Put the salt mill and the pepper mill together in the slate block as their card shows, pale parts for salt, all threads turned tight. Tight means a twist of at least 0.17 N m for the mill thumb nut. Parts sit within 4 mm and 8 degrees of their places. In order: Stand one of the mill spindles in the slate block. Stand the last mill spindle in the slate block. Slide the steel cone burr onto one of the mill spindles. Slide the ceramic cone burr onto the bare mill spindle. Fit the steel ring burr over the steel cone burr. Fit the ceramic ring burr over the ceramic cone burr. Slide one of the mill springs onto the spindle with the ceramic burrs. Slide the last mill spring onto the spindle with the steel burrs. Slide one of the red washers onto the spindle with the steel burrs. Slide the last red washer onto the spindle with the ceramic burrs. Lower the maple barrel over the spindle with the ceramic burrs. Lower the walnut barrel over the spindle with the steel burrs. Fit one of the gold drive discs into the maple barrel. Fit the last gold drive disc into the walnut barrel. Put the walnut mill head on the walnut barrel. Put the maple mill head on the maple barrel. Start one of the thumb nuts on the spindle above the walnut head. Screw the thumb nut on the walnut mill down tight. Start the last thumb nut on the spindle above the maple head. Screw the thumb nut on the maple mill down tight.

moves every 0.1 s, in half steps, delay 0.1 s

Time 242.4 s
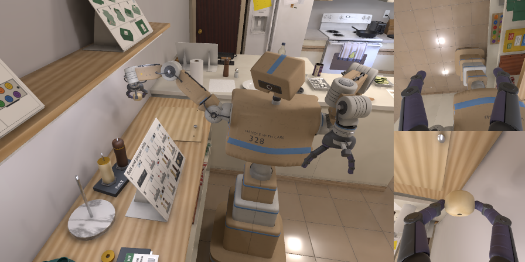C534 R404657582487581557403501476050t500467646i500534646e468595530 L610635402500600500402500520126t500575646i500426647e644575456

R448496406499448501500
R457496400499444501500
R468496397499444501500
R479496397499444501500
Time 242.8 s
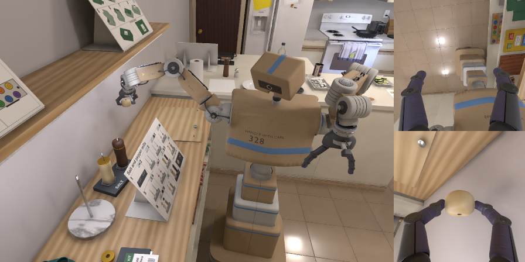C534 R393657562466581549418500443050t500467646i500534646e471591528 L610635402500600500402500520126t500575646i500426647e645575456

R489498396497444500500
R496498394497442500500e520494531
R499496397499442499500e511508546
R501496398500442500500e500520550
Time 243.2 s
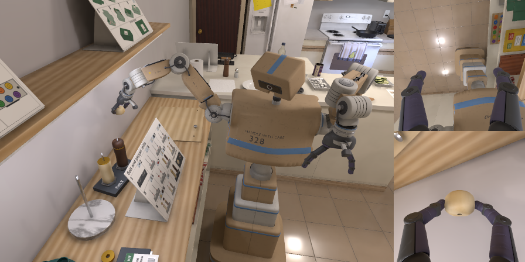C534 R389657539450581531447500415050t500467646i500534646e477587530 L610635402500600500402500520126t500575646i500426647e644575456

R501498401500444500500e491530544
R502498397497442500500e483538541
R501496398497444500500e477542530
R499496394500442500500e476532513
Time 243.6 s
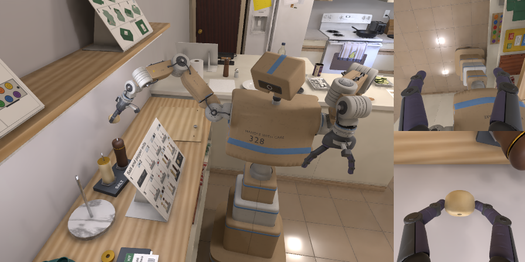C534 R389657518442581509485500401050t500467646i500534646e476592540 L610635402500600500402500520126t500575646i500426647e644575456

R499498394500442500500
R499496394499444499500
R499496391497444500500
R498496390499448501500
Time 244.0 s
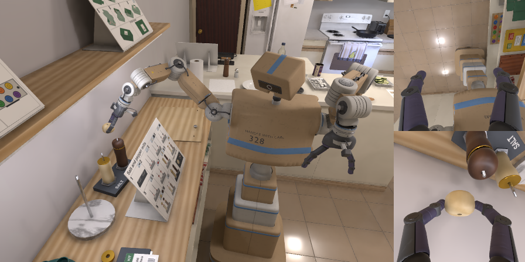C534 R388657495443581486525501403050t500467646i500534646e471597540 L610635402500600500402500520126t500575646i500426647e644575456

R498496390499450501500
R498498390499452499500
R498498395499458499500
R500500414499470501500
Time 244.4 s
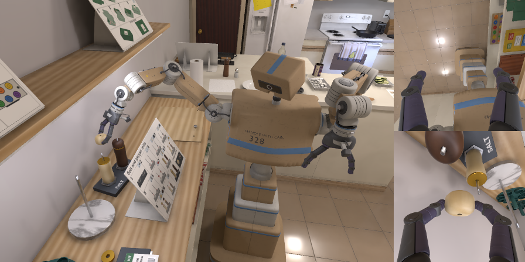C534 R387657472452581468556500417050t500467646i500534646e466599532 L610635402500600500402500520126t500575646i500426647e645575456

R500502436499482501500
R502500466
R504498490499496501500
hold
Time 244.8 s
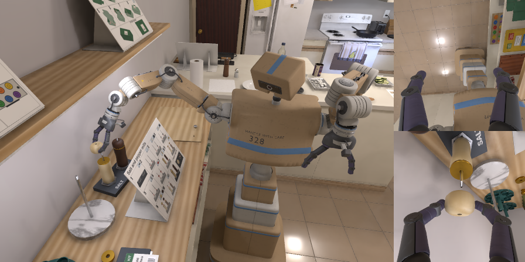C534 R387658460456581462565500424050t500467646i500534646e462600523 L610635402500600500402500520126t500575646i500426647e645575456

hold
hold
hold
hold
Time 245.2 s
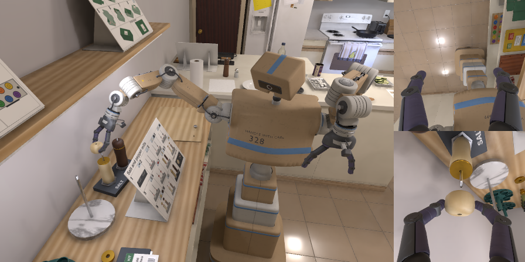C534 R387658460456581462566500425050t500467646i500534646e462600523 L610635402500600500402500520126t500575646i500426647e645575456

R504494504
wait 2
R504496501
hold
R507500504
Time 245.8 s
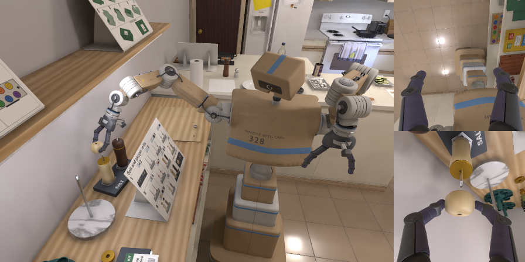C534 R387658460456581462566500425050t500467646i500534646e462600523 L610635402500600500402500520126t500575646i500426647e645575456

R514508508
R517516511
R513524507
R506532503
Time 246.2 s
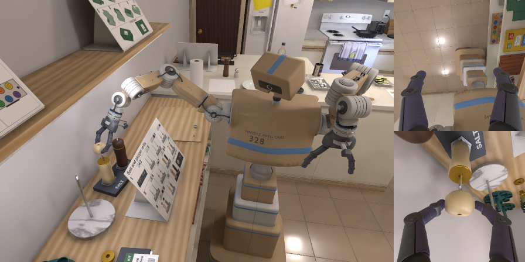C534 R389661461455581462566500425050t500467646i500534646e462601526 L610635402500600500402500520126t500575646i500426647e645575456

R504538501
R503540503
R503540503
R503536503
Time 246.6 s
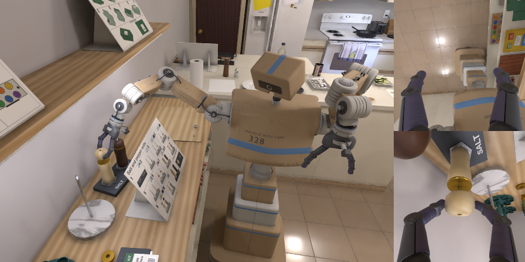C534 R389669461456581462566500425050t500467646i500534646e460605528 L610635402500600500402500520126t500575646i500426647e645575456

R504530501
R504516501
hold
hold
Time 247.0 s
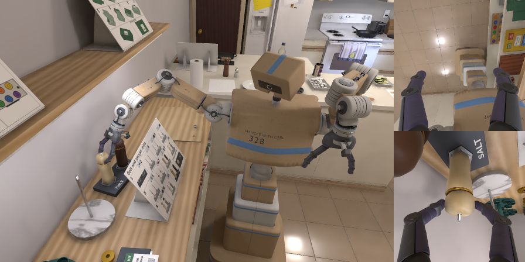C534 R389675461455581461566500425050t500467646i500534646e459608529 L610635402500600500402500520126t500575646i500426647e645575456

hold
hold
R501498501499502499500t500509498i500486497
Rt500501500i500499500
R503498503500500500500t500498500i500502500
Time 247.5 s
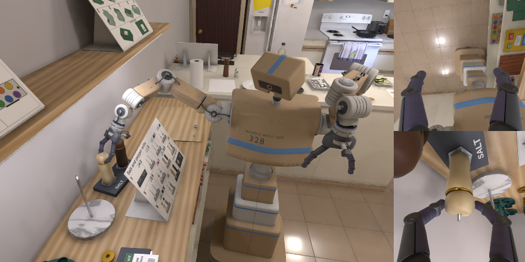C534 R389675461456581461565499424051t500467646i500534646e459608529 L610635402500600500402500520126t500575646i500426647e645575456

R504498504t500496500i500504500
R512490511t500492500i500508500e507488504
R523478519t500492500
R537458530t500495500i500504500
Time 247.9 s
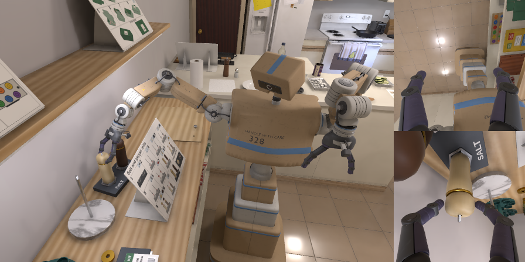C534 R390675462456581462565500424063t500460646i500540647e459608529 L610635402500600500402500520126t500575646i500426647e645575456

R545444543500498500500
R528438563503494497500
R506444583506488494500
R489460601507484493500
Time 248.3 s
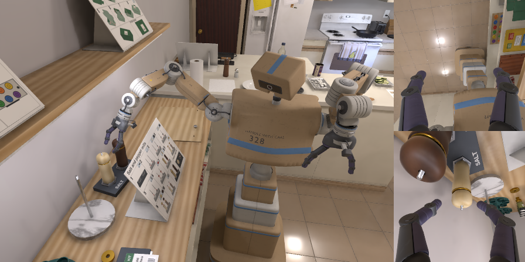C534 R397664472457581461567500426068t500457646i500542646e466601538 L611635402500600500402500520126t500575646i500426647e645575456

R485480611508482491500
R484490615510480490500
R486492616511480491500
R486496616511478491500
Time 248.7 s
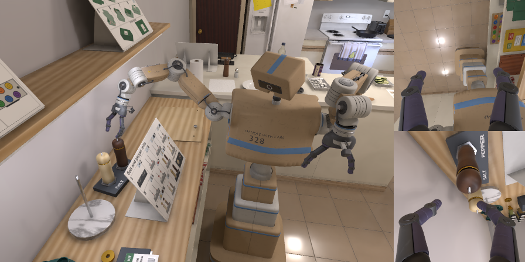C534 R394661495468586461577500436068t500457646i500542646e471599543 L610635402500600500402500520126t500575646i500426647e645575456

R488496619511476491500
R497496619513476493500
R505496616515474493500
R515496617515474493500
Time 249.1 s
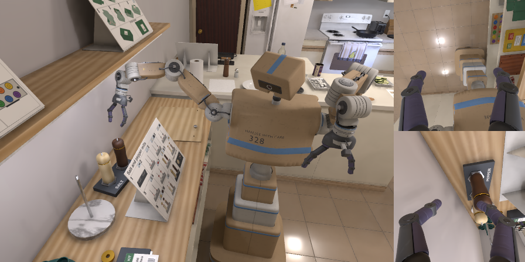C534 R392661519479591463586500449068t500457646i500542646e470599540 L610635402500600500402500520126t500575646i500426647e645575456

R524496611515474493500
R535496611517472494500
R542496607517472494500
R553498604517472494500
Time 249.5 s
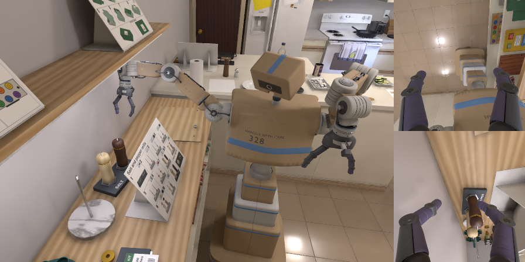C534 R397660542489595470594500467068t500457646i500542646e466602538 L610635402500600500402500520126t500575646i500426647e645575456

R560500599518474495500
R566500599517474497500
R566504596517474497500
R566516596517474497500
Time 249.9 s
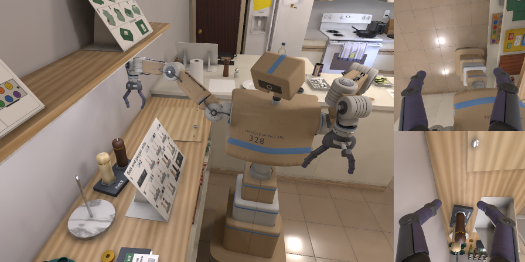C534 R409661562497598480599500486068t500457646i500542646e469601542 L610635402500600500402500520126t500575646i500426647e645575456

R561532589516476498500
R557556579517476500500
R545578563516478501500
R532596542514480500500
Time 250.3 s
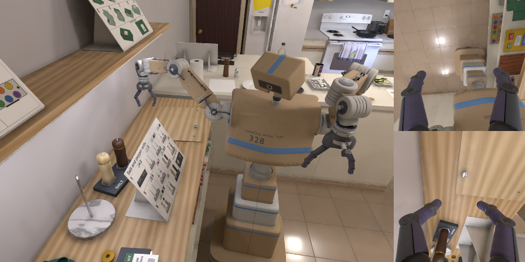C534 R420669580500599490600500503068t500457646i500542646e475599547 L610635402500600500402500520126t500575646i500426647e644575456

R519608524513480501500
R509610508511484503500
R504606501510486501500
R503590497507492501500
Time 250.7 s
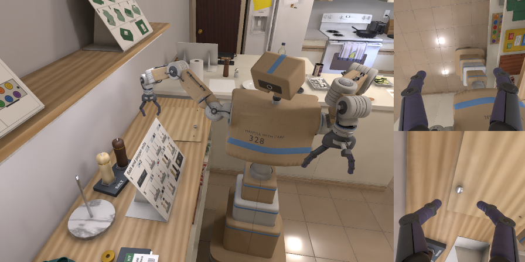C534 R424691585500600497599500516068t500457646i500542646e474602551 L610635402500600500402500520126t500575646i500426647e644575456

R501566499504496501500
R501534499
hold
hold
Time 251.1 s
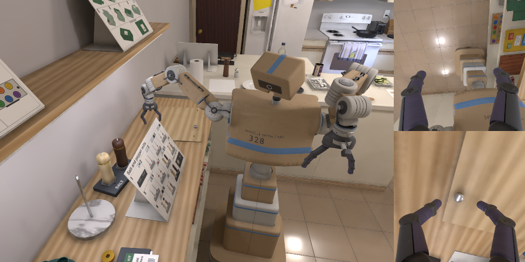C534 R424703584500600500598500519068t500457646i500542646e471608552 L610635402500600500402500520126t500575646i500426647e644575456

hold
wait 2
R502498504
hold
R501498501
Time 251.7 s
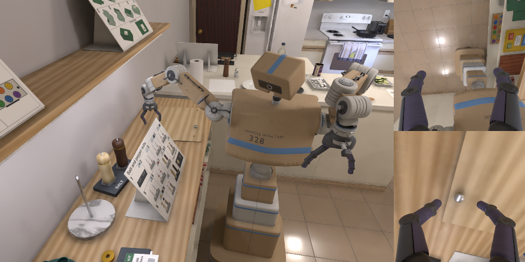C534 R423703585500600500598500519068t500457646i500542646e471608552 L610635402500600500402500520126t500575646i500426647e644575456

hold
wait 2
R503512497t500512500i500488500
R506528494
R506540494t500512500i500488500
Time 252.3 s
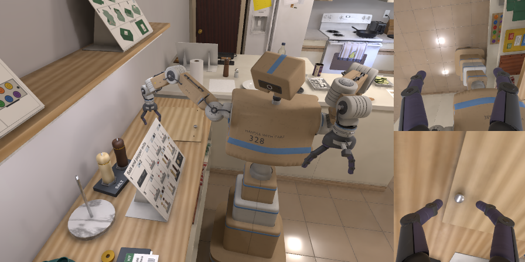C534 R423705584500600500598500519057t500463646i500537647e471609552 L610635402500600500402500520126t500575646i500426647e644575456

R504542496t500502500i500497500
R501536499t500507499i500489498
R501524501t500502500i500497500
Rt500508498i500489497
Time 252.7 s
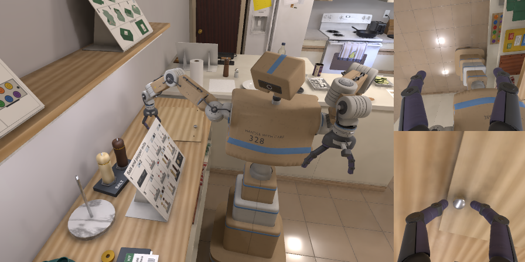C534 R424713583500600500598500519038t500472646i500527646e469613553 L610635402500600500402500520126t500575646i500426647e644575456

Rt500499501i500501501
Rt500505499i500493499
R503498500t500498501i500504502
Rt500504501i500497501
Rt500503501i500497501
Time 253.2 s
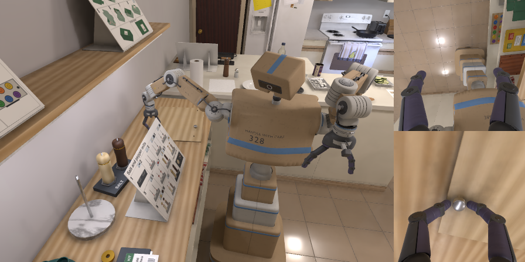C534 R424714583500600500598500519031t500475645i500523646e469614554 L610635402500600500402500520126t500575646i500426647e644575456

Rt500505500
Rt500506500i500495500
Rt500505500i500495500
Rt500501499i500498499
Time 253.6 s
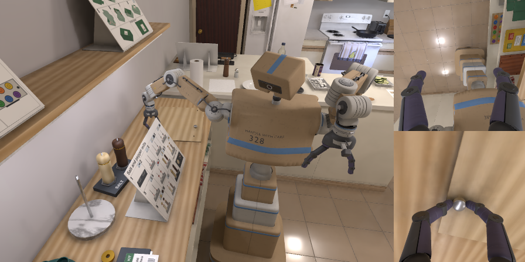C534 R424714583500600500598500519022t500480646i500519647e469614554 L610635402500600500402500520126t500575646i500426647e644575456

Rt500504498i500492497
Rt500509496i500486494
Rt500511496i500484494
hold
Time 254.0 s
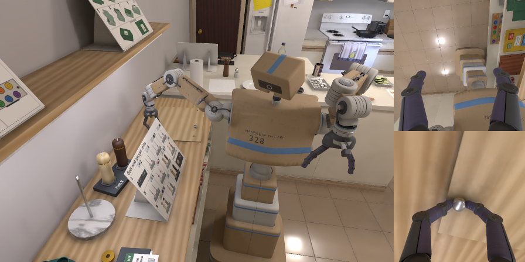C534 R424714583500600500598500519020t500481646i500517646e469614554 L610635402500600500402500520126t500575646i500426647e644575456

Rt500511496
hold
hold
R504480501
R504462501
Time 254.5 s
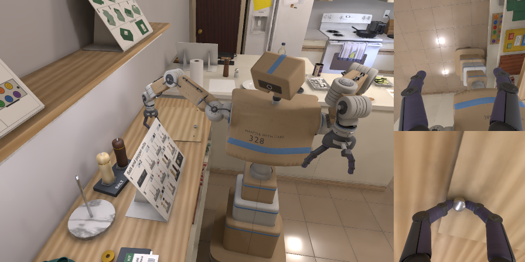C534 R424714583500600500598500519019t500481646i500517646e469614554 L610635402500600500402500520126t500575646i500426647e644575456

R503434503500510500500
R503414500500520500500
R503394500500534500500
R501388499500544500500
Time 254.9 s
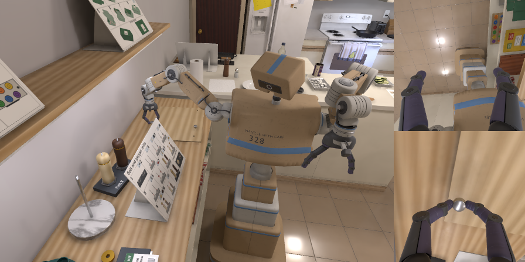C534 R424700583500600501600500510019t500481646i500517646e472607552 L610635402500600500402500520126t500575646i500426647e644575456

R496382496497554500500
R491384489497558500500
R481390476499560499500
R471396464500560500500
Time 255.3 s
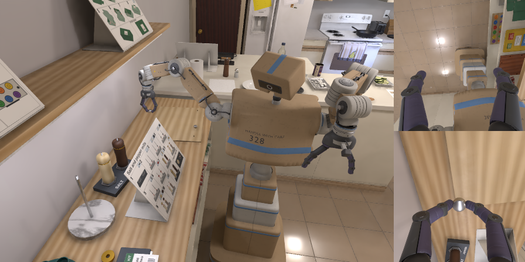C534 R422677581500600500596500472019t500482645i500517646e476598547 L610635402500600500402500520126t500575646i500426647e644575456

R456414447499560499500
R443432435499558499500
R435458424499556499500
R430476417500554500500
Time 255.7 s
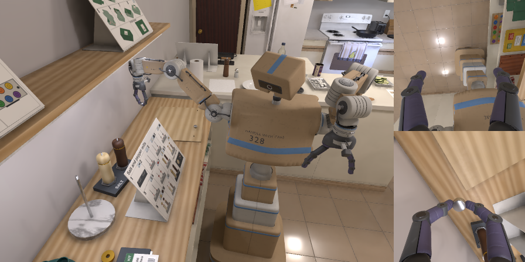C534 R412661570500600501576500435019t500482645i500517646e471596538 L610635402500600500402500520126t500575646i500426647e644575456

R433490411499550501500
R437496407499546501500
R448500404497540500500
R458502399497536500500
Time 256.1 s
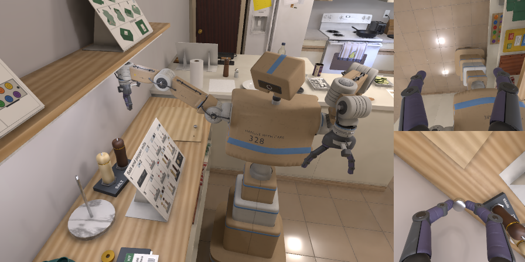C534 R398659551500600501550501413019t500482645i500517646e459606527 L610635402500600500402500520126t500575646i500426647e645575456

R469500393499532501500
R481498390499528501500
R493498388496522502500
R505498385496518502500
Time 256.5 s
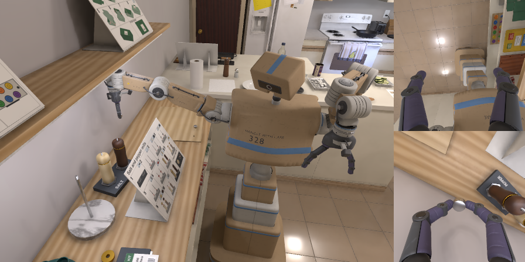C534 R392659529501600502530501405019t500482645i500517646e455612515 L610635402500600500402500520126t500575646i500426647e645575456

R513498388497514500500
R519498388499510501500
R520498389499506501500
R522496396497504500500e510500446
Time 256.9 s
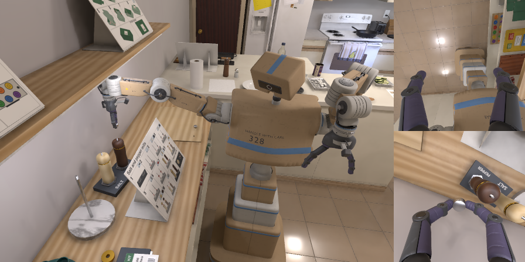C534 R394660505500600501521501402019t500482645i500517646e457608502 L610635402500600500402500520126t500575646i500426647e645575456

R518500418
R513504443
R508502472
R505498491
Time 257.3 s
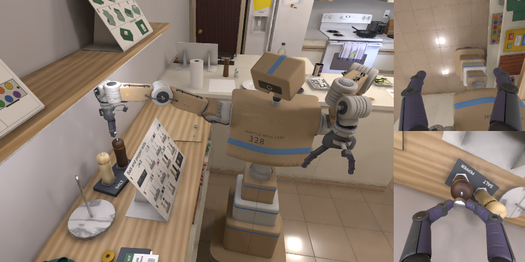C534 R396660489500600501519501402019t500482645i500517646e459608493 L610635402500600500402500520126t500575646i500426647e645575456

hold
hold
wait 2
R506496503
hold
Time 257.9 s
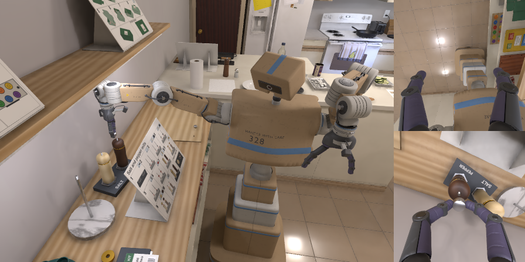C534 R396660489500600500519500402019t500482645i500517646e459608493 L610635402500600500402500520126t500575646i500426647e645575456

hold
R506496503
hold
hold
R510500504
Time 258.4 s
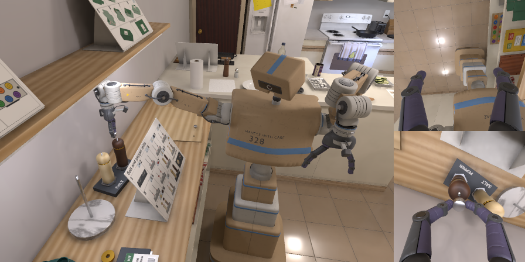C534 R397660489500600500519500402019t500482645i500517646e459607493 L610635402500600500402500520126t500575646i500426647e645575456

R517506505
R517510505
R514514503
R509514503
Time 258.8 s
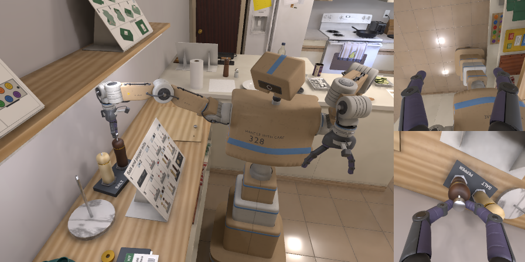C534 R398662489500600500519500402019t500482645i500517646e460605494 L610635402500600500402500520126t500575646i500426647e645575456

R506512503
R506510503
R506508503
R506504503
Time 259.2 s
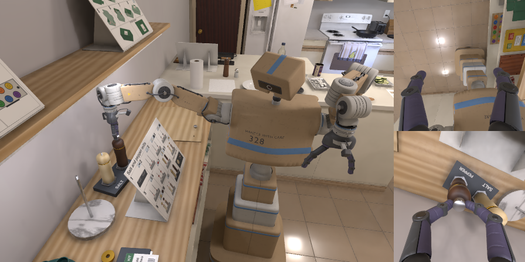C534 R399665489500600500519500402019t500482645i500517646e460605495 L610635402500600500402500520126t500575646i500426647e645575456

R504500501
hold
hold
R503496503500516500500
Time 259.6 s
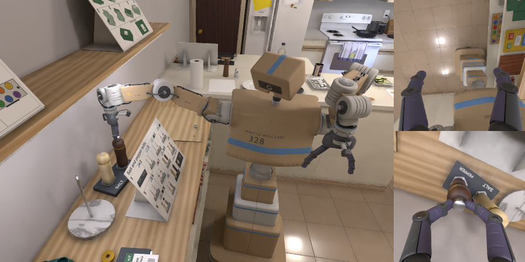C534 R399666489500600500519500402019t500482645i500517646e460605495 L610635402500600500402500520126t500575646i500426647e645575456

R503496503500534500500
R504498501500556500500
R506498503500572500500
R506496503500586500500
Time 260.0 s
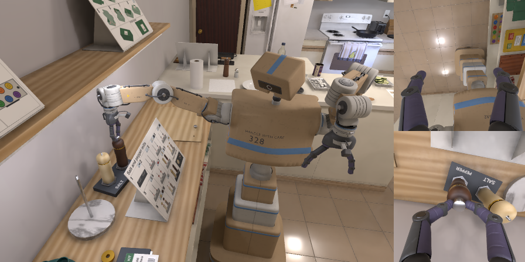C534 R399666489500600500491500400019t500482645i500517646e459607494 L610635402500600500402500520126t500575646i500426647e645575456

R506496503500598500500
R504498501500602500500
R504498501500600500500
R506498503500602500500e496514493
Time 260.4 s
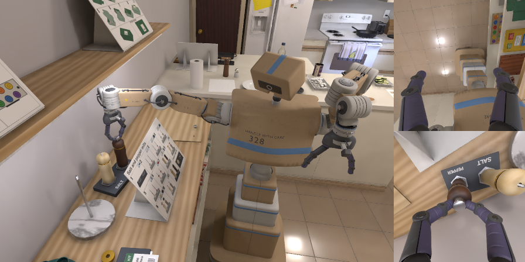C534 R399666489500600500431500427019t500482645i500517646e457612491 L610635402500600500402500520126t500575646i500426647e645575456

R506498503500604500500
R506496503500604500500e499504499
R503498503500604500500e500502500
R504498501500602500500
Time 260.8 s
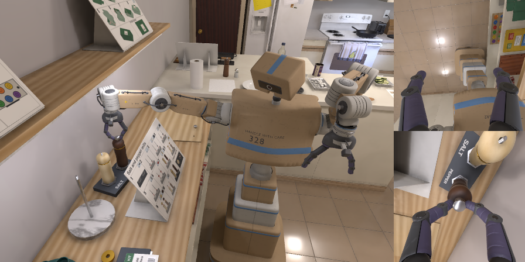C534 R399666489500600500400500492019t500482645i500517646e457614490 L610635402500600500402500520126t500575646i500426647e645575456

R504496501500600500500
R504498501500584500500
R504498501500568500500
R506496503500538500500
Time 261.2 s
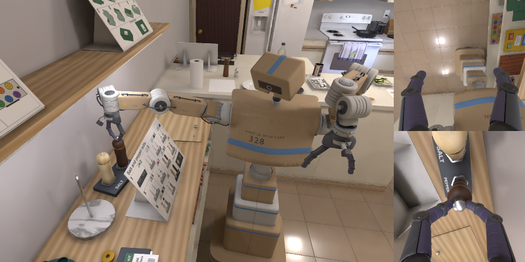C534 R399666489500600500416500554019t500482645i500517646e456616489 L610635402500600500402500520126t500575646i500426647e645575456

hold
R504498504499502501500
hold
R504496501
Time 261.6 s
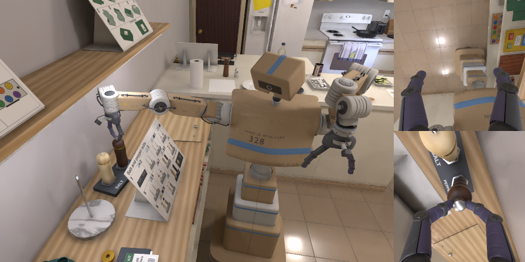C534 R399666489500600500422500563019t500482645i500517646e456617489 L610635402500600500402500520126t500575646i500426647e645575456

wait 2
Rt500508497i500488496
Rt500503499i500496499
Rt500499500i500501500
R506498503500496500500t500497500i500503500
R506498503500474500500t500495500i500504500
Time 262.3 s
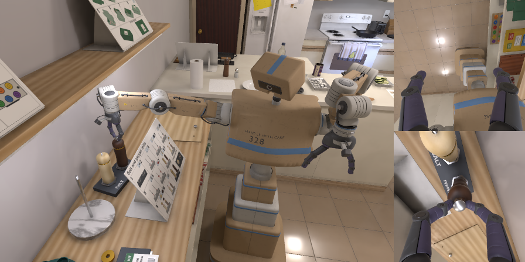C534 R399666489500600500422500563021t500481646i500519646e456617489 L610635402500600500402500520126t500575646i500426647e645575456

R504496501500444500500t500494500i500506500
R504496501500416500500
R504496501500398500500
R504496504500390500500i500501500
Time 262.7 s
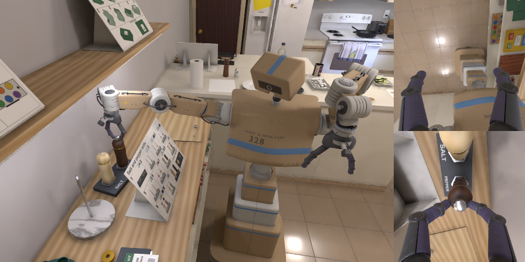C534 R399666489500600500405500532033t500475646i500524647e457614490 L610635402500600500402500520126t500575646i500426647e645575456

R504496504500386500500
R504496501499384501500
R504496501499386501500
R504496501500386500500
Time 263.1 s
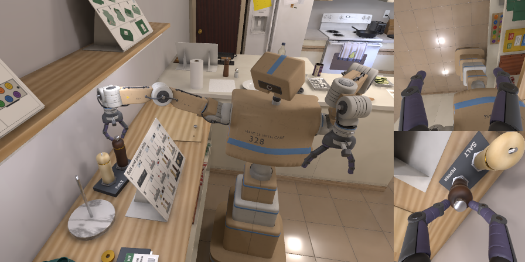C534 R399666489500600500410500456034t500474646i500525647e459608494 L610635402500600500402500520126t500575646i500426647e645575456

R503496503500386500500
R504494501499388501500
R504494501499386501500
R503494503499388501500
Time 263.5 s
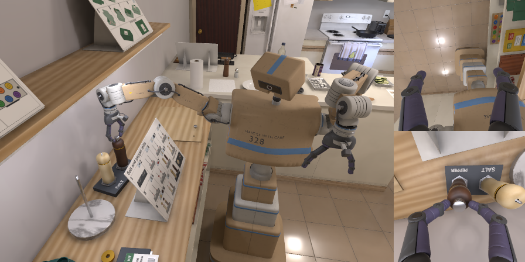C534 R399666489501600500471500404034t500474646i500525647e461602498 L610635402500600500402500520126t500575646i500426647e645575456

R503496503500388500500
R503498503500388500500
R504496501499386501500
R504494501499388501500
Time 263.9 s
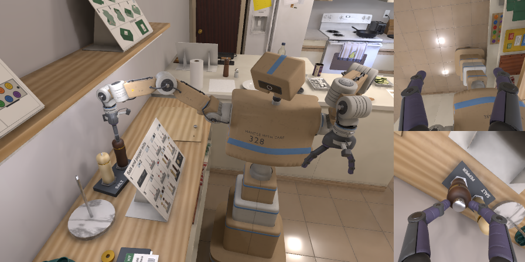C534 R399666489501600500549500413034t500474646i500525647e464598500 L610635402500600500402500520126t500575646i500426647e645575456

R504496504499388501500
R503496503499386501500
R503496503499386501500
R503496503500388500500
